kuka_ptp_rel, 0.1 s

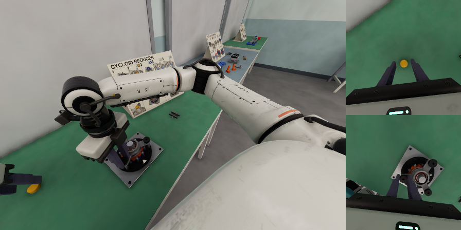R joints 90 18 -85 104 -89 95 46, 391 -23 83, 0 0 -100, 65 -76 0, 25. L joints 82 59 -85 108 -108 74 42, 524 267 43, 34 -5 -94, -16 -99 0, 53. Torso joints 339. Base. Camera 138 -49 464, 60 -44 -67, -59 -81 0

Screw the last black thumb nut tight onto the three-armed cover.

R: PTP_REL {A1 0.06, A2 -0.03, A3 -0.08, A4 -0.08, A5 0.09, A6 -0.03, A7 12.64}
R: GRIP(12.6)
